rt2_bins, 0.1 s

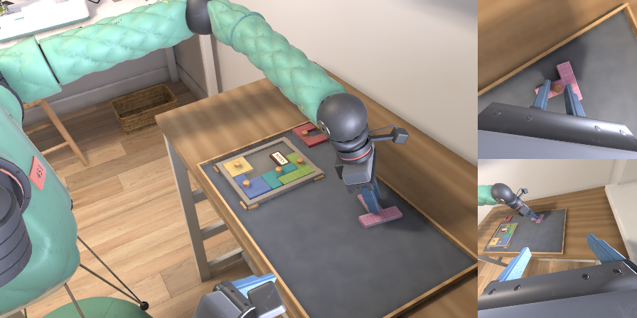R 433 -571 1000, 80 28 -52, 30 -95 -6, 110. L 750 -302 800, 27 -23 -94, -65 -76 0, 28. Camera 297 -813 1460, 25 74 -63, 91 -40 -9

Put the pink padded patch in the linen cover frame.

0 128 128 128 128 128 128 0 128 128 128 128 128 128 254
